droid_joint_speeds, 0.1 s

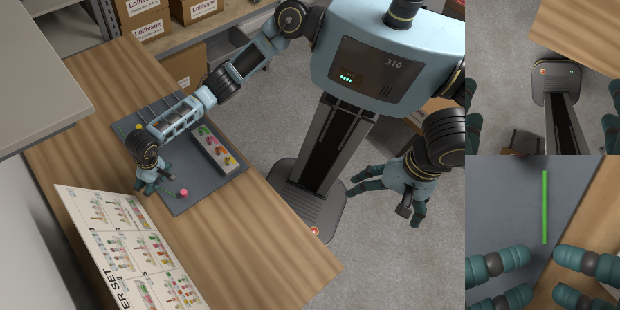R joints 30 30 -2 63 -153 96 169, 514 -448 26, 0 0 -100, 100 0 0, 15, tips 19 -16 109, 19 15 109, -19 16 109, -19 -15 109. L joints 102 37 -76 102 -76 109 -22, 434 126 370, 0 0 -100, 0 -100 0, 112, tips 19 66 131, 19 -66 131, -19 -66 131, -19 66 131. Torso joints 783. Base. Camera 830 -38 965, -48 -22 -85, -48 88 4

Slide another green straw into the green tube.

[0.02, -0.03, -0.03, -0.13, -0.02, -0.11, -0.02, 0.87, 0.000, 0.000, 0.000, 0.000, 0.000, 0.000, 0.000, 0.000, 0.000, 0.000, 0.000, 0.000, 0.00, 0.00, 0.00, 0.00, 0.00, 0.00, 0.00, 0.00, 0.000, 0.000, 0.000, 0.000, 0.000, 0.000, 0.000, 0.000, 0.000, 0.000, 0.000, 0.000, 0.000, 0.000, 0.000, 0.00]
